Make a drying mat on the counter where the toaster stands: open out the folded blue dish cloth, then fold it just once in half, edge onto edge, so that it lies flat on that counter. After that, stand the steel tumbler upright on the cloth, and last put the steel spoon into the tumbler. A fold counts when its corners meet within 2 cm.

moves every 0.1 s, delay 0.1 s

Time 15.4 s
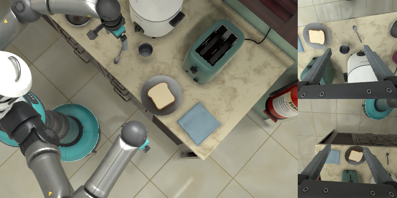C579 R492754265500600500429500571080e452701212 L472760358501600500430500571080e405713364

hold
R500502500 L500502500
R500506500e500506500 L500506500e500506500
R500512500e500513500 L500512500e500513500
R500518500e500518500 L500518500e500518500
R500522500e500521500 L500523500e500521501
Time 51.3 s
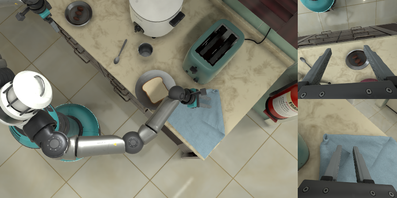C579 R574836315572569500503497400027e487794264 L393802394501600500430500571080e329766390

R498504501500505499500
R496507503500508497500
R496509503500509496500
R496508502499508497500
R497506501499507498500
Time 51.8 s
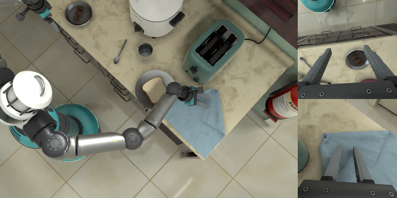C579 R573840316574566490490497401027e486796270 L393802394501600500429500571080e329766390

R498503501
hold
hold
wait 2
R501500499
Re501495500
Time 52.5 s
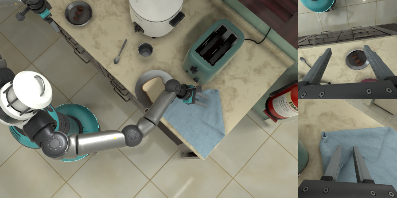C579 R572841316574566487487496401027e486796271 L393802394501600500430500571080e329766390

R500500499
hold
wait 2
R500501500
R500503500
R500505500
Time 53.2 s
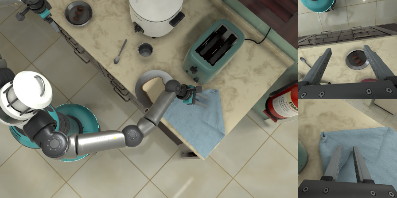C579 R572841316574566487487496401027e486795271 L393802394501600500430500571080e329766390

R500505500
R500504500
R500504500
R500505500
R500505500
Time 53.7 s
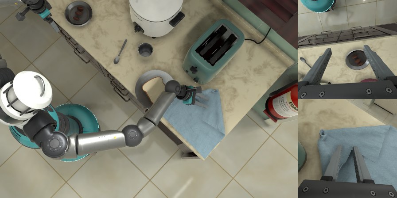C579 R572844316574566487487496401027e486796271 L393802394501600500430500571080e329766390

R500500500
hold
hold
hold
hold
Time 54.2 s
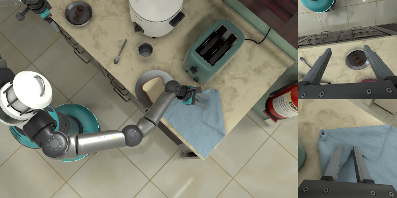C579 R572844316574566487487496401027e486796271 L393802394501600500430500571080e329766390

hold
R500500500500500500473
hold
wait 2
R500500500
hold
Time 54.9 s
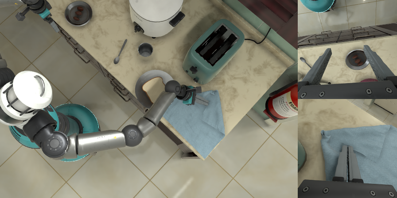C579 R572844316574566487487496401002e486796271 L393802394501600500429500571080e329766390

hold
R499496502
R498491504
R497484509
R496481512
R495480514
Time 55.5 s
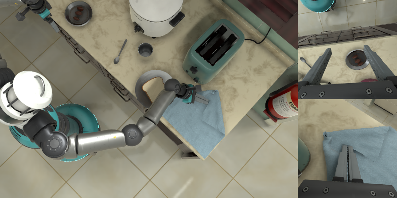C579 R571839319574566488487496401002e486794273 L393802394501600500429500571080e329766390

R495483512
R497490507
hold
hold
R500500501
R498499502501498500500
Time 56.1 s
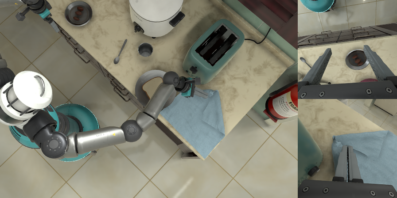C579 R569833323574566487487496401002e485792276 L393802394501600500430500571080e329766390

R495497505501495500500
R492494508502491499500
R489492512502488499500
R488494513502485499500
R487499514502484500500
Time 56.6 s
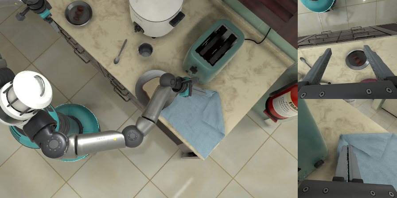C579 R565830327576565500501499400002e487791267 L393802394501600500430500571080e329766390

R488507512501484500500
R491513510501485500500
R496519504500490500500
R501522499500495500500
R504522496
